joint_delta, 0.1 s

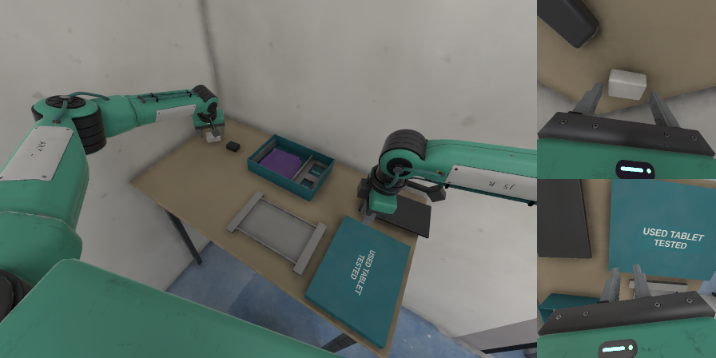R joints 94 36 -102 114 -92 79 -13, 505 -120 912, 0 0 -100, -100 -1 0, 21. L joints 84 43 -104 60 74 -58 -122, 794 473 834, 34 22 -91, -53 85 0, 76. Torso joints 612. Base. Head 17 48. Camera 132 25 1401, 64 20 -74, 29 -96 0

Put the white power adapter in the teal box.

L496499500500497504502500 B500500500
